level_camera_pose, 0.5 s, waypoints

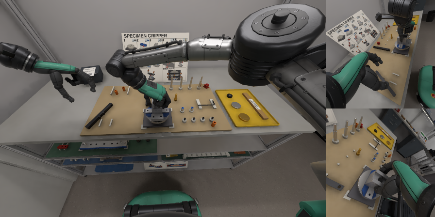R -24 345 329, 0 100 -1, 100 0 5, 38, tips 15 20 124, 24 73 125, 6 73 125, -10 42 56, -22 42 51. L -306 272 318, 25 94 -22, -67 1 -74, 62, tips 15 -8 125, 24 -85 125, 6 -85 125, -10 -40 66, -21 -39 60. Base. Head -3 40. Camera 455, 1 75 67, 100 -1 0
R494586332500600499600500505038t500500500i500500500m500500500r500500500l500500500 L424568329525594478433501426062t500500500i500500500m500500500r500500500l500500500 B500500500 E500500

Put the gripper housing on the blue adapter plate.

R494586332500600499600500504040t500499500i500501500m500502500r500499500 L424568329526594478433501426063r500500499 E500496
